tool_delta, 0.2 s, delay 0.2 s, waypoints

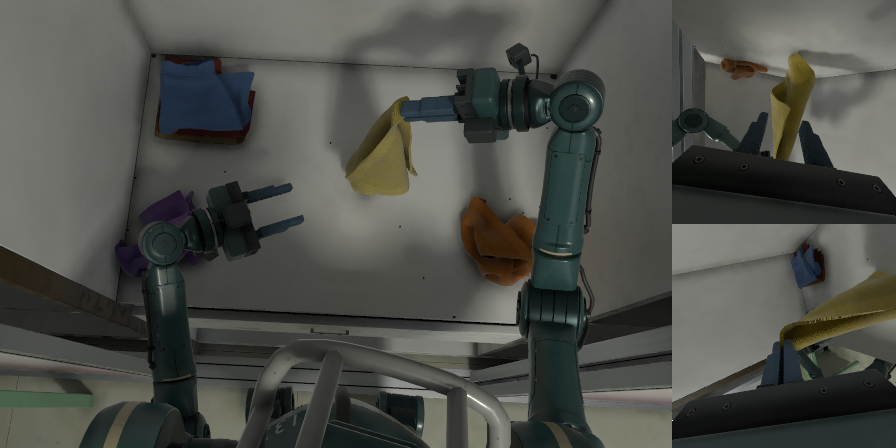R 110 794 379, -90 41 12, 41 91 -8, 3. L -63 993 309, 89 26 37, -35 -11 93, 44. Base. Camera 1916, 1 96 27, 100 -1 0

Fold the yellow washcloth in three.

R500514506500501499498 L500500499498500500501 B500500500
